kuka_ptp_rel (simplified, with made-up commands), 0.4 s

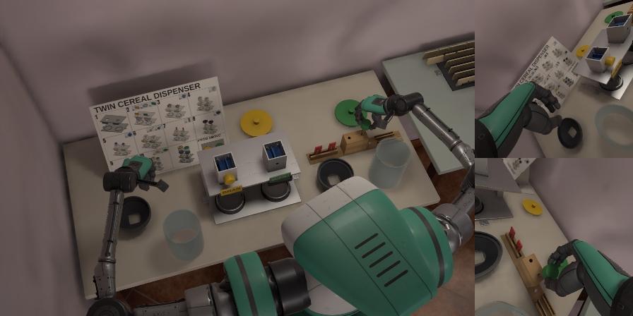R joints 64 64 -68 80 93 -48 -23, 568 -358 912, -1 1 -100, 86 50 0, 26, tips 15 26 124, 24 66 126, 6 67 125, -10 41 57, -22 41 51. L joints 39 88 -28 109 94 -61 -6, 468 374 1066, 0 1 -100, -91 42 0, 11, tips 15 -34 124, 24 -60 126, 6 -60 125, -10 -40 66, -21 -39 59. Torso joints 302. Base. Camera -319 304 2464, 49 -12 -86, -27 -96 -2

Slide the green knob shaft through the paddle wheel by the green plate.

R: PTP_REL {A1 2.58, A2 3.94, A3 1.50, A4 8.02, A5 -3.36, A6 -3.12, A7 3.85}
R: GRIP(10.6)
R: SET_ring({ring_x 0.5, ring_y 1.4, ring_z -1.2})
L: PTP_REL {A1 -0.07, A2 0.26, A3 -0.03, A4 0.10, A5 0.20, A6 0.20, A7 -0.04}
L: GRIP(12.2)
